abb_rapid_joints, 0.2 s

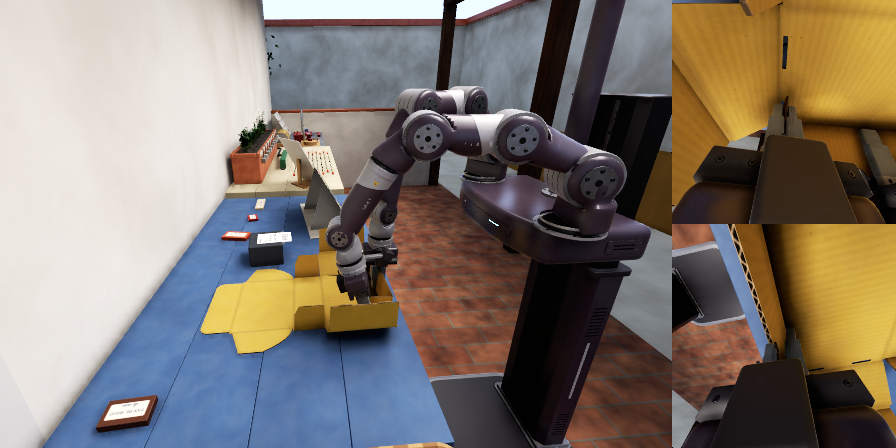R joints -24 46 32 89 -2 11 -65, 408 -39 803, 3 1 -100, 100 1 3, 9. L joints -11 62 15 72 1 47 5, 460 109 817, -29 5 -96, -10 -99 -2, 7. Torso joints 749. Base. Camera 582 789 1344, -6 -92 -39, -100 7 -1
T_ROB_R: MoveAbsJ [-23.6,45.6,32.2,89.4,-2.0,11.0,-64.9], vmax, fine, tool0;
T_ROB_R: g_MoveTo 8.7;
T_ROB_L: MoveAbsJ [-11.2,62.3,14.9,72.3,0.6,47.3,5.3], vmax, fine, tool0;
T_ROB_L: g_MoveTo 6.7;
Set_torso [748.9];
Set_base [0.0,0.0,0.0];

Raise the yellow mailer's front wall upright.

T_ROB_R: MoveAbsJ [-23.5,46.3,31.6,88.7,-0.9,12.7,-65.3], vmax, fine, tool0;
T_ROB_R: g_MoveTo 5.0;
T_ROB_L: MoveAbsJ [-11.3,61.0,15.0,73.2,0.5,47.2,6.0], vmax, fine, tool0;
T_ROB_L: g_MoveTo 46.7;
Set_base [0.0,0.1,0.0];
